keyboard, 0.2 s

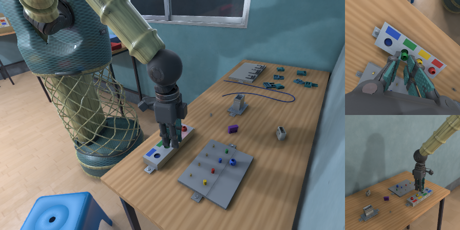R -29 401 449, 1 100 0, 35 0 94, 18. Camera 465, -4 57 82, 100 7 0

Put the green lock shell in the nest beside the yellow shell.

> a3 f6 w1 x5
